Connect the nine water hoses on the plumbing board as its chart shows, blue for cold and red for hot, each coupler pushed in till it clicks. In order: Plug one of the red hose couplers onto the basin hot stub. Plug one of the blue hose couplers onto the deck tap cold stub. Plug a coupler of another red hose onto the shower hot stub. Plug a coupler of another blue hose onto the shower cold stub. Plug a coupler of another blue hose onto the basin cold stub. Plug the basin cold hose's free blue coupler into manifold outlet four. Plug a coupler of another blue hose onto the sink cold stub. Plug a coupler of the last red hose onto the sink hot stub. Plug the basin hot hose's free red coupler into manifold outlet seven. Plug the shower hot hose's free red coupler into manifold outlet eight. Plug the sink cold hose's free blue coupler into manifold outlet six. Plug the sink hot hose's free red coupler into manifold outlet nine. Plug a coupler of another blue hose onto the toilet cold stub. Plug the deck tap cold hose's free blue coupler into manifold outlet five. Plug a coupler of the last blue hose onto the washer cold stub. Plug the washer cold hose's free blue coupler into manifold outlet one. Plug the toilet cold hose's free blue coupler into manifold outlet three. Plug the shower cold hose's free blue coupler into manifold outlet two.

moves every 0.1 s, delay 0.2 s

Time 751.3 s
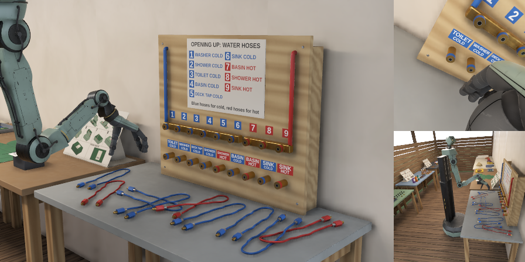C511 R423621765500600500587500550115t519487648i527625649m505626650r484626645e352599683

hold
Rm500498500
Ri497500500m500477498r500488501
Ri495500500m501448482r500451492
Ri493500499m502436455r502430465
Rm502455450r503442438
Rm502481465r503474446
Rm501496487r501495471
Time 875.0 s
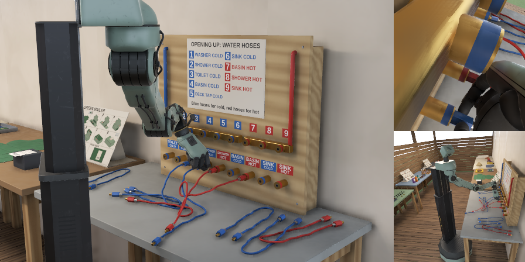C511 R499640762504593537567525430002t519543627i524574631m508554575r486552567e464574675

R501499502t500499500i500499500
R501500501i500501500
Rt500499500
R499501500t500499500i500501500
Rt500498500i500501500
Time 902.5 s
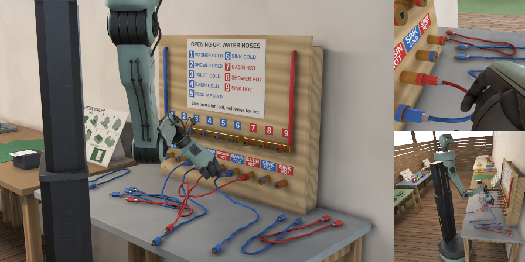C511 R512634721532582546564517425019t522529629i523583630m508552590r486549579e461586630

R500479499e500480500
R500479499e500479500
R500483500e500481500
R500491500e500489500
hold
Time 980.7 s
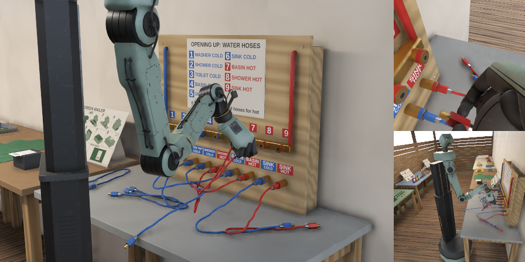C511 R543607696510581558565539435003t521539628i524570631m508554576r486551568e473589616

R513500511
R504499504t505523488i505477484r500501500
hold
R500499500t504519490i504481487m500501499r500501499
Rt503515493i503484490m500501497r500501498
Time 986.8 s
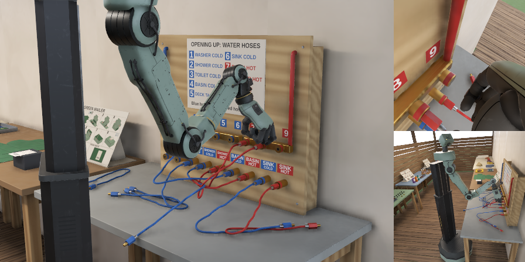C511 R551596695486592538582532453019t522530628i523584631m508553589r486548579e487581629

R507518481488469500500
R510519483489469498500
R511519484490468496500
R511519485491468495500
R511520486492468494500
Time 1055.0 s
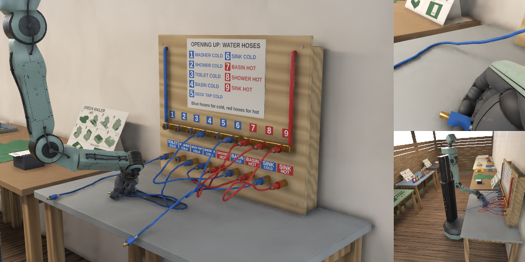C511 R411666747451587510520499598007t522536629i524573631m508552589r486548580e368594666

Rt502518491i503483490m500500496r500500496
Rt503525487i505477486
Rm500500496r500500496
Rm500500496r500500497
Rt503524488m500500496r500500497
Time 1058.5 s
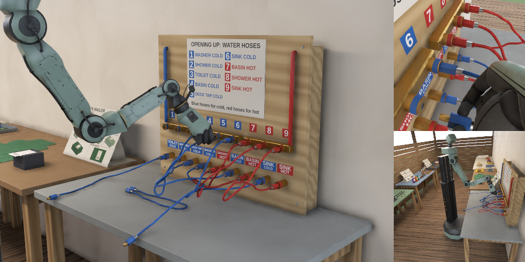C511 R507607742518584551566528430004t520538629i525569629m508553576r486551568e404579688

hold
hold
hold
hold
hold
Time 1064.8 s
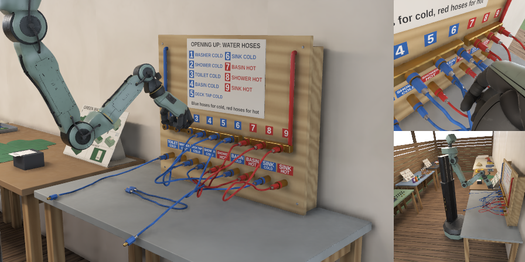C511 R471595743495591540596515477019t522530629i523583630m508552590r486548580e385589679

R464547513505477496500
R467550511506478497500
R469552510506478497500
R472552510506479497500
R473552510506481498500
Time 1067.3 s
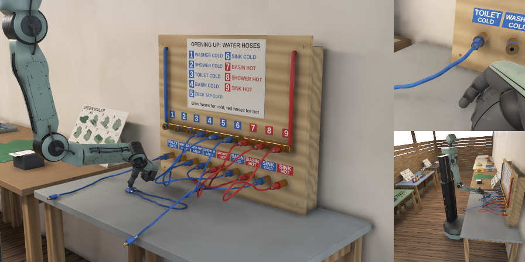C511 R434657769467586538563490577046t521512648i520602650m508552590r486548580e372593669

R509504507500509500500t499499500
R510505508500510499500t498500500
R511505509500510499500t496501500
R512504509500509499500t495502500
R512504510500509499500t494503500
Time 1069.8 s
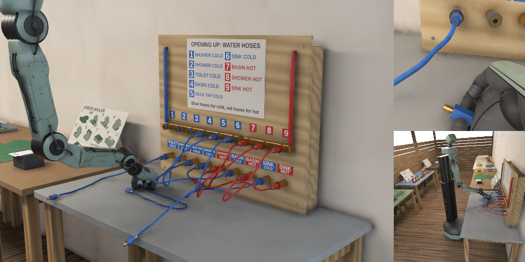C511 R436667773476587543586498551001t525544625i524578629m508552582r486549574e370593671

Rt501519490i504481492r500501497
R500502499t501520489i504481491m500501497r500501497
Ri503481491r500501497
Ri501481491m500502499
Rr500501498
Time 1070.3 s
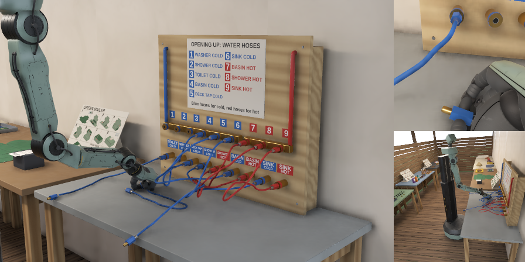C511 R436667773476587543586498551001t525544626i526577628m508552577r486551570e370593671

R500500500
R501489500500501500500
R502478500499503501500
R503475500499508502500t502518491i503484494m500500499
R504478500499514503500t501514494i502488496m500500498r500500499
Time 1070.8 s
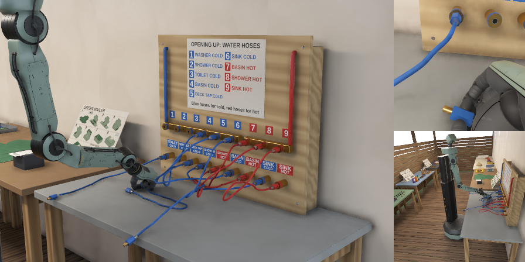C511 R437664773476587543587499550002t523544627i524576628m508554576r486552567e369593670

R505481500499517503500t501514493i502487496m500500499
R508483500498519504500t502517490i502485493
R509484500498521504500t503520488i503483492r500500501
R512484501499523504500t504523486i504480490m500500501
R514486501500525505500
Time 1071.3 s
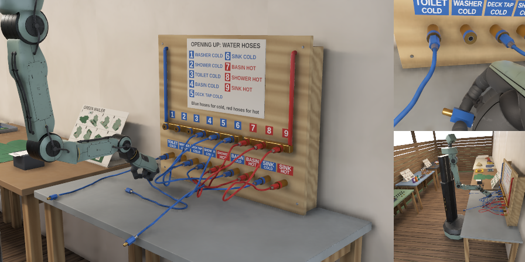C511 R440653773484587547597506522002t522544628i524575628m508554575r486552566e367594669

R517487501500527506500
R519488502500529506500
R521490505501530506500
R522492507502531506500
R523493510502531506500
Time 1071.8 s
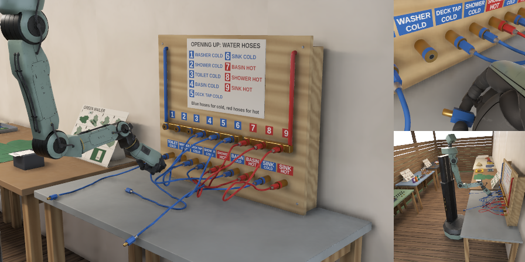C511 R450646774501586552595516472001t521544628i524575628m508554576r486552567e372592679

R524495515503530505500
R524497518502523504500
R523499519501513503500
R517500514500506501500
hold
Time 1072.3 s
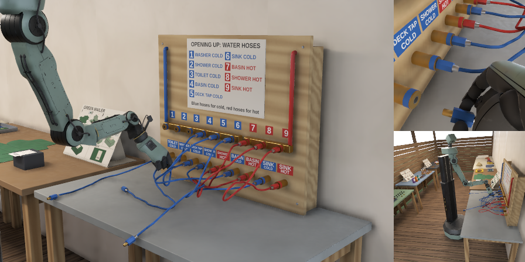C511 R463643781519584551568526432001t521544628i524575628m508554576r486552567e384583699

hold
Rt504519489i503484493m500500499r500500499
Rt504515492i502488496m500501498r500501498
Rt503511495i501492498
hold
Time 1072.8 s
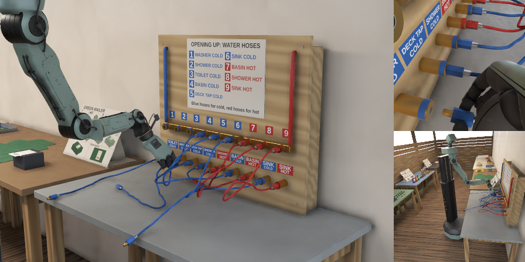C511 R466643783520584551566526430002t521544628i525575628m508554575r486552567e385582701

Rm500499501r500499500
hold
hold
hold
R502500503
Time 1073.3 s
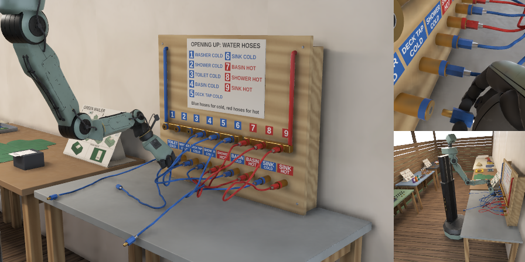C511 R466643784520584551566526430002t521543629i525575629m508554575r486552566e385582701

R504500505
R505500506
R504500506
R503499505
R502500503
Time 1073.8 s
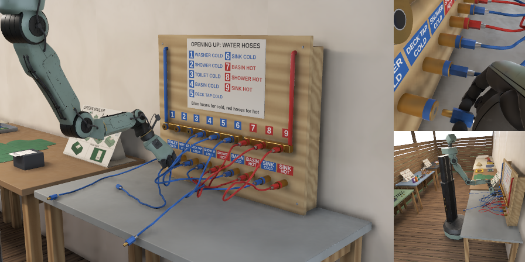C511 R468643786520584551566526430002t521543629i525575629m508554575r486552566e387580704

R502500502499501501500
R502499502498501502500
R502497503495501505500
R502496503493502508500
R502494504492503508500t503513493i501490496m500500501r500500501
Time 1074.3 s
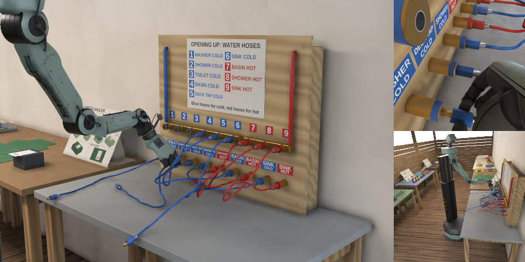C511 R469643787519585549565526429002t521543629i525575629m508554575r486552566e390577708

R502495505492503508500t503515492i501488495
R501496505494502505500t504517490i502485493
R501497503t504520489i503483492
Rt505521488i504481491
Rt505523486i504479489
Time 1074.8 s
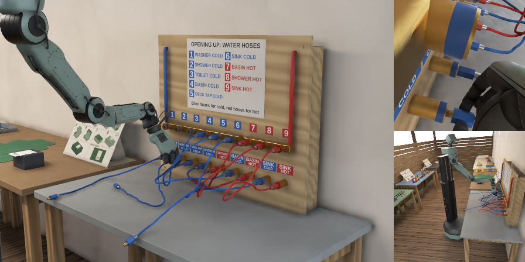C511 R469642788510592537558524422002t520544628i524575629m508554576r486552567e396569717

hold
hold
hold
R501498506502503498500
R503499509503505497500
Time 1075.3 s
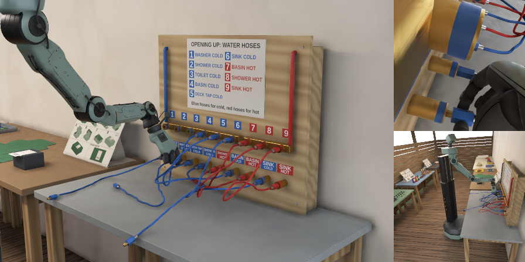C511 R469642788510593536558524422000t520545628i527575629m508554576r486552567e396569717

R505498511502504497500
R505496512
R506496513
R507496514
R506495513
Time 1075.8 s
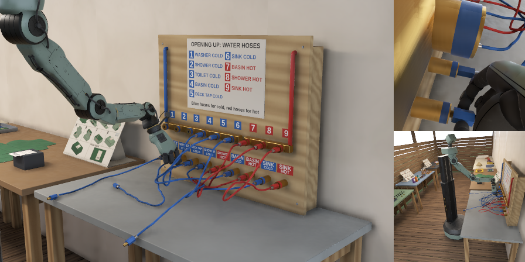C511 R470642789515592537553524419000t519546628i527575629m508554576r486552567e397565720

hold
hold
hold
R502498506t507518489i501480490m500500501r500499501
R501500503t505505497i500489495m500499506r500498505
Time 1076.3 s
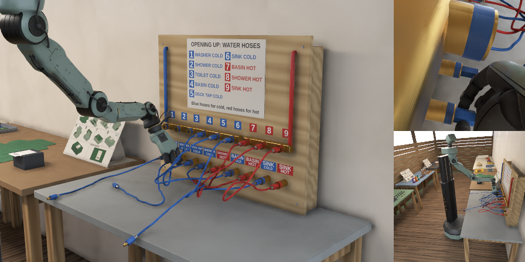C511 R471642790515591538553525419000t519546627i527576629m508554576r486552567e398564721

R501500502t504490502i498502500m500500507r500499506
Rt503485501i498507501m500498510r501497509
R501500502t503484501i498508501r501498510
Rt500491500i497507501m499499507r500499509
R501503501t500497500i498502500m499500505r500500504
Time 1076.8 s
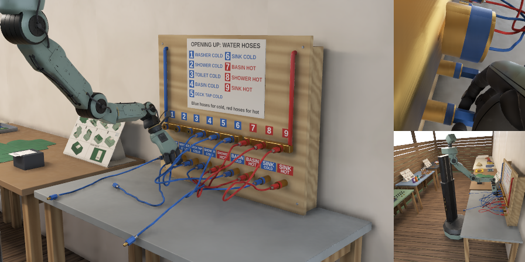C511 R471642790515591538554525420013t522535629i525580630m508552584r487548576e397566720

R500501500m499501506r500501500
R497493495500499500500t500501500i500498500m500501506r500500498
R494484489i500499500m500502505
R489482484500495499500m500501500
R485486481500489498500m500500498
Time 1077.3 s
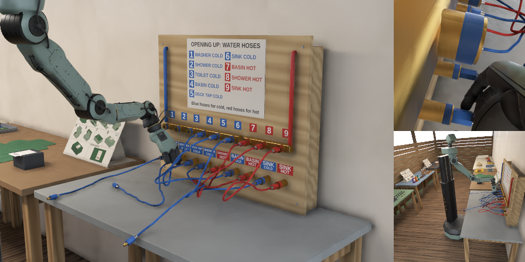C511 R470640790515591538555524420020t522529629i523584630m507552591r487549581e396568718

R482490480500486497500m500499497
R482492481500484497500
R477497482500480496500m500500499
R471503482500475495500
R465506482500472494500
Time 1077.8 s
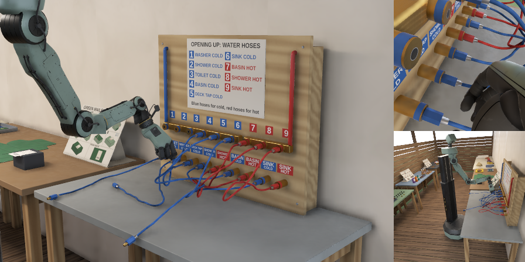C511 R461632779510591541573521435019t522530629i523583630m508552590r487548580e383584698

R462508484501469494500
R461511487503467494500
R461512489504466494500
R462513490504467495500
R463514491505469496500
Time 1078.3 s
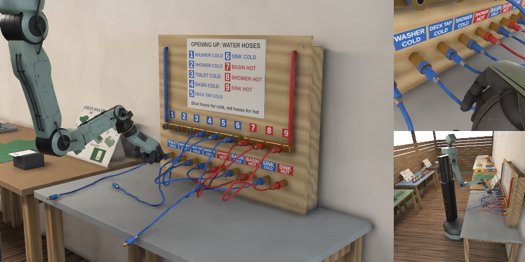C511 R441636771495590544598512485019t522530629i523583630m508552590r487548580e367593671

R464515492506470496500
R467517493506473497500
R470520495505476498500
R474523497505480498500
R480525500504485499500
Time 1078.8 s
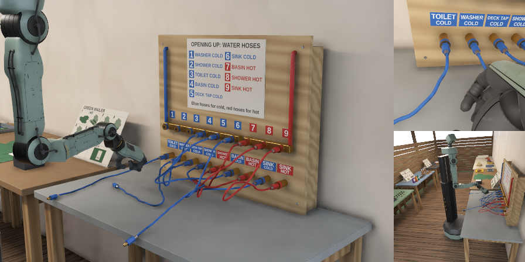C511 R421645767477587544592504540019t522530629i523583630m508552590r487548580e357594656

R488521501502491500500
R495510500501496500500
hold
hold
hold
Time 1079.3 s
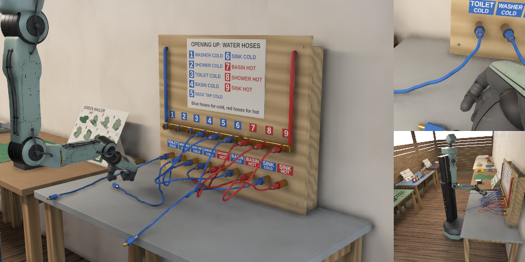C511 R414654767470586542582500557019t522530629i523583630m508552590r487548580e356594655

hold
R494508508
R489516516
R488518518499500499500
R490516515
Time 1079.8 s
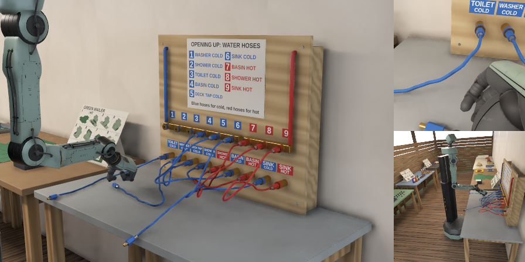C511 R412656769470586542582500557019t522530629i523583630m508552590r487548580e357594656

R492515511
R495514507500499500500
R498511504
R499508501
R499505500
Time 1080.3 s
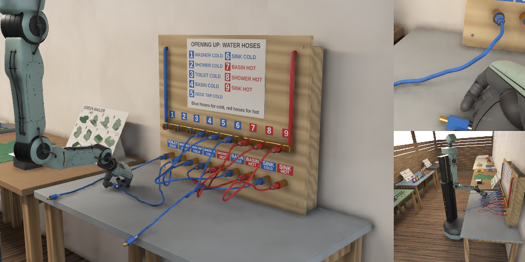C511 R407665775471586541581500558019t522530629i523583630m508552590r487548580e360594660

hold
hold
hold
hold
Rt500501500i500498500
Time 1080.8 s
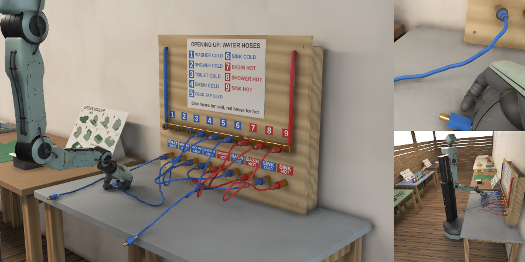C511 R407666776471586541581500558019t522530629i523583630m508553589r487548580e360594661

Rt500505500i501495500
hold
Ri501495500
Rt500497500i501495500
Ri500495500
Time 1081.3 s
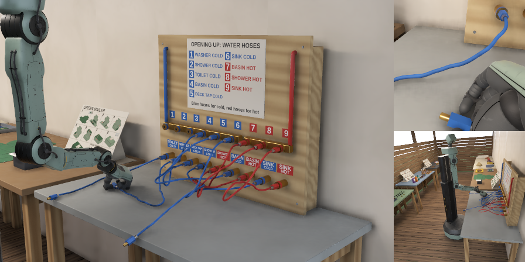C511 R407666776471587541581500558013t523534629i524578631m508553589r487548580e360594661

Ri500495500
Ri500495500
Ri501495500
Ri501495500
Ri501495500
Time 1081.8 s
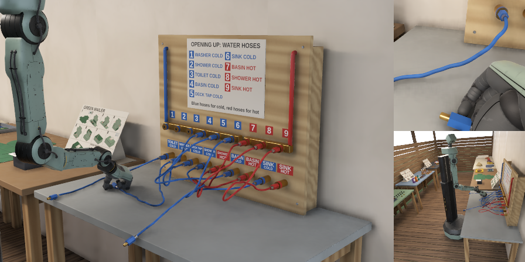C511 R407666776471587541581500558012t522530629i524571631m508553589r487548580e360594661

Ri500498500
Rt500510497i501492495m500500499r500501498
Rt502520493i503484490m500500496r500500496
Rt502523491i504481488
Rt501518492i503483490m500500496r500500496
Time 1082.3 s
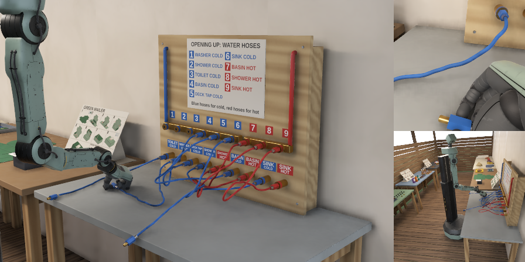C511 R407667776471587541581500558007t523534629i525567630m508553588r487549578e360594661

Rt502520490i504480489m500500496r500500497
Rt502522488i504479488m500500496r500500497
Rt503524486i504477486m500500496r500501497
Rm500500496r500501497
R501499500r500501497
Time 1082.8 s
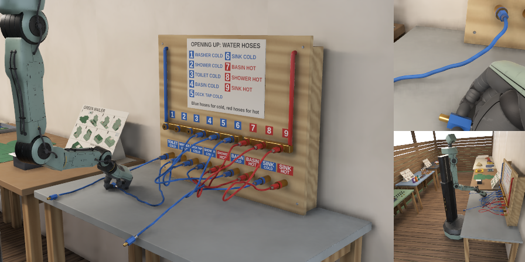C511 R407666776471586541581500558005t522535630i525566629m508553581r487549572e360594660

R502487501500501500500m500500497r500501497
R504473502500504500500t503523487i505478487m500501497
R507465503499509501500t502518489i504482490r500501498
R511464503498515503500t502521488i504480489r500501498
R514464505498520504500t503524485i505477486r500501499
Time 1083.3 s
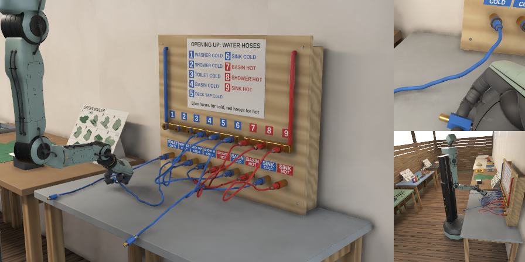C511 R409657776473586542585501552006t522535630i525567630m508554576r487550568e359594659

R517463507498523504500
R520463507498525504500
R523462508498529505500
R526461509499532506500
R528461510500532507500
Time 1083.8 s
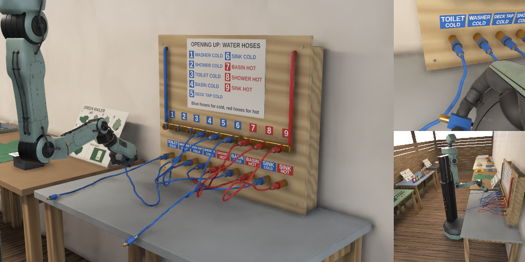C511 R419636779486586549599510509005t522536630i525567630m508554576r487551567e362594666

R529462512500533507500
R531463514500533506500
R533464517501533506500
R535467520501530506500
R536472523502527505500
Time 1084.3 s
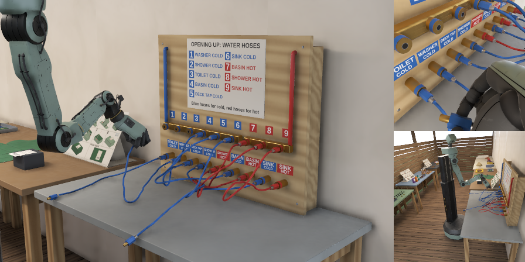C511 R437616786508584553584523451005t522536630i525567630m508554576r487551567e373588692

R533481523501518503500
R527490521500509501500
R515496513
R505498504500501500500
Rt504523486i505478486
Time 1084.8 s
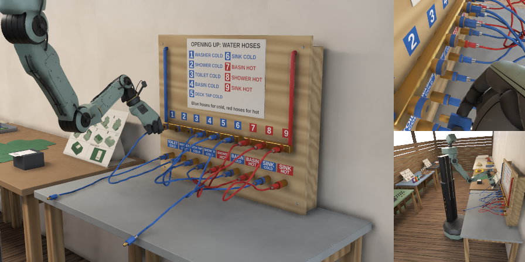C511 R452607797519584551566528430005t522536630i525567630m508554576r487551567e384576712

Rt504519489i504481490m500501499r499501499
Rt503515491i503485492m500501498r499501498
Rt502511493i502488495
Rr501500500
Rm500500501r500500501
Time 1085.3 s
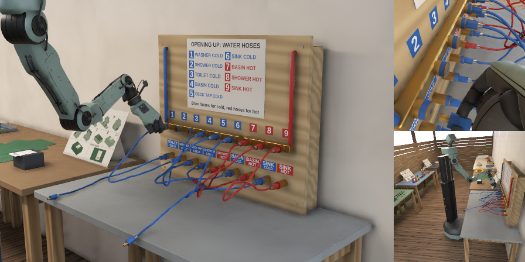C511 R452607797519584551565528430006t522535631i525567630m508555574r486552566e384576713

hold
hold
hold
hold
hold
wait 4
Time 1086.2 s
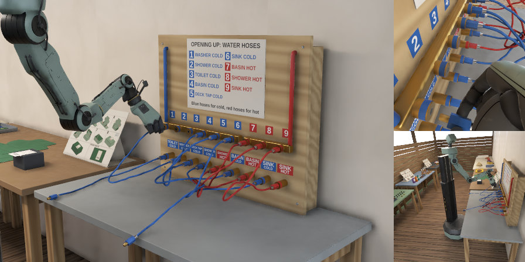C511 R452607797519584551565528430006t522535631i525567631m508555575r486552566e384576713

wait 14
R503500501
R505501502
R506501503
R506500503
R504500503
R502500502
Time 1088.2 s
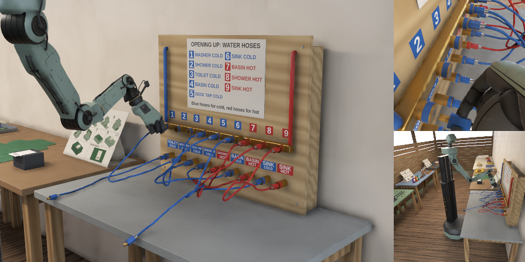C511 R454608798519584551565528430006t522535631i525567631m508555575r486552566e385575714

R502499502
R503499502499500501500
R503499502497499503500
R502497503495498505500
R502496503494498506500
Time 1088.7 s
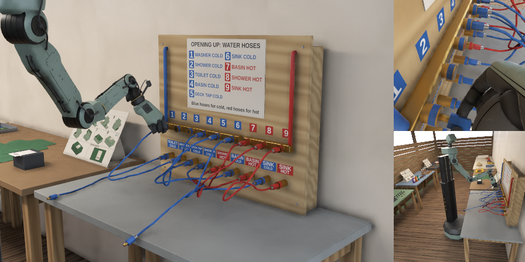C511 R456608799518585550565528429006t522535630i525567631m508555575r486552566e387573716

R503495504495498505500t501513493i503485491m500499501r500499501
R502496503497499503500t502515492i504483490
Rt502517491i504480488
R500499503t503520489i504479486
Rt503522488i505477485
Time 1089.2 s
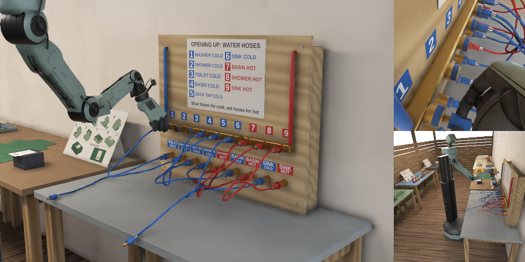C511 R456607800510590543565527429005t522536630i525567631m508554576r486551567e390569720

Rt503523487i505476484
hold
hold
hold
hold
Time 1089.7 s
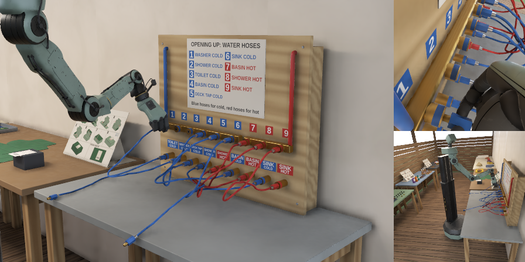C511 R456607800510590543565527429005t522537629i525567631m508554576r486551567e390569720

hold
R501498503
R502498503499499501500
R503498505498499502500
R504497508497500503500
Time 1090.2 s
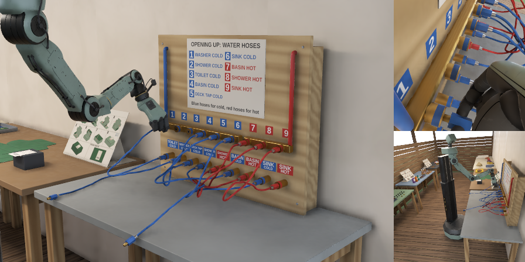C511 R456607800510590543565527429005t522537629i525567631m508554576r486551567e390568721

R505497510
R505497511
R505496512
R506497514
R505497514
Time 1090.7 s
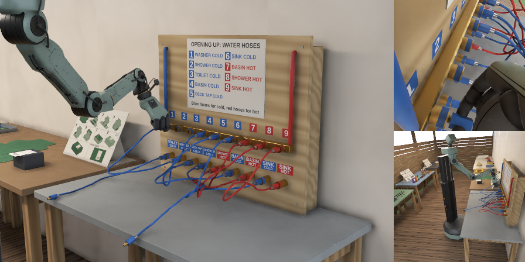C511 R457606801507592540563527427004t521537629i525568631m508554576r486551567e393564724

hold
hold
hold
hold
hold
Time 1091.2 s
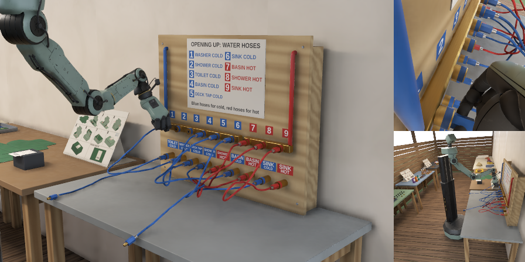C511 R458607802507592540563527427004t520538628i525568631m508554576r486551567e393564725

R502496510500498500500
hold
R502497509t504515492i504482490
R502498506t501505498i501494498
R501500502t500499500i500499500
